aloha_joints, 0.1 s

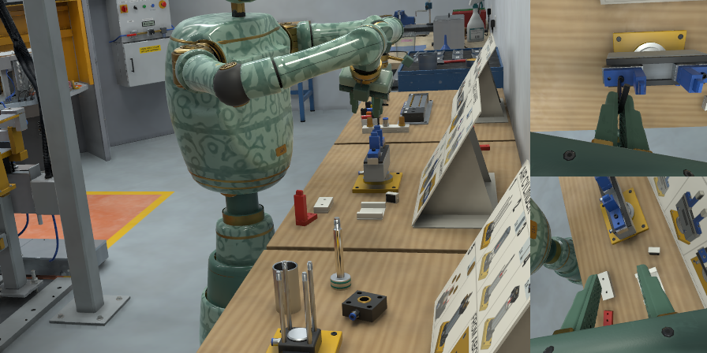R joints 91 44 -73 78 -97 117 85, 493 -193 258, -26 56 -79, 97 15 -21, 42. L joints 96 30 -85 110 132 -116 -61, 408 90 192, -1 -1 -100, -1 -100 1, 5. Torso joints 387. Base. Camera 1146 -1762 610, -49 82 -28, 87 49 -9
[1.679, 0.515, -1.490, 1.924, 2.307, -2.019, -1.062, 0.04, 1.592, 0.766, -1.281, 1.362, -1.700, 2.048, 1.488, 0.38, 0.387, 0.000, 0.000, 0.000]

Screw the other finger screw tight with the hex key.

[1.743, 0.507, -1.527, 1.922, 2.329, -1.996, -0.912, 0.00, 1.592, 0.765, -1.282, 1.360, -1.700, 2.048, 1.486, 0.38, 0.387, 0.000, 0.000, 0.000]
